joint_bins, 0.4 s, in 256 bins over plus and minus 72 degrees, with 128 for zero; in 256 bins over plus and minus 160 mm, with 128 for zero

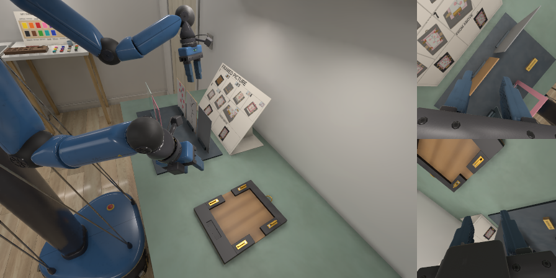R joints 35 -5 119 24 -90 89, 452 -369 175, 54 12 -84, -75 51 -41, 44. L joints -16 40 80 14 -110 138, 629 4 282, 7 -26 -96, -90 -43 5, 44. Torso joints 827. Base. Camera 292 -724 624, 38 65 -65, 88 -46 5

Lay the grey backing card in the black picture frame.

140 125 123 153 140 96 120 125 129 124 138 133 107 120 128 128 128 128
